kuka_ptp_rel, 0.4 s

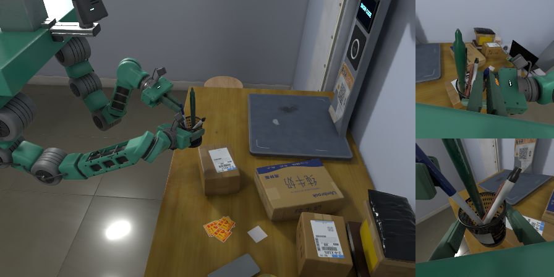R joints 3 -31 83 63 89 -92 150, 534 -60 239, 45 83 -31, 88 -48 0, 75. L joints -35 12 17 120 143 96 152, 505 -79 326, 83 -43 -36, -47 -88 -5, 9. Torso joints 130. Base. Camera 659 -985 963, -6 77 -64, 100 7 0

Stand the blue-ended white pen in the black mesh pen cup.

R: PTP_REL {A1 0.01, A2 0.05, A3 -0.01, A4 -0.04, A5 0.00, A6 0.00, A7 -0.01}
R: GRIP(69.5)
L: PTP_REL {A1 0.39, A2 -2.86, A3 -2.48, A4 0.38, A5 2.88, A6 -6.45, A7 3.05}
L: GRIP(0.0)
